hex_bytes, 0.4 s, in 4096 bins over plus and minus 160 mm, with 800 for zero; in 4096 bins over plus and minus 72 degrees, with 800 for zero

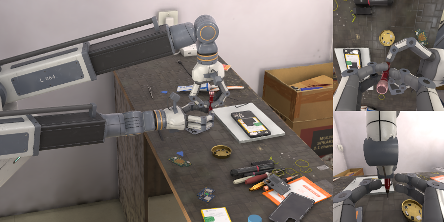R 139 766 1473, 96 -1 26, 26 0 -96, 24, tips 0 -21 130, 12 20 131, -12 20 131. L 132 743 1473, 8 100 4, -96 9 -26, 0, tips 0 8 129, 12 -8 131, -12 -5 130. Camera 875, 0 46 89, 100 -1 0

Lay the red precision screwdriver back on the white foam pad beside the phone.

805803805800800800E8080084E8088007A77FC8007A77FC800800800800800800FFF800800800800800800800800800
